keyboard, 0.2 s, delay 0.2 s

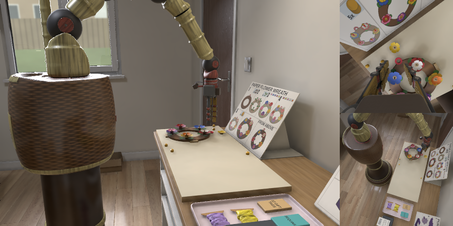R 198 352 1373, 0 100 0, -40 0 -92, 48. Base. Camera 445, 0 22 97, 100 2 0

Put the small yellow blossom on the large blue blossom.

> d13 f15 s4 q1
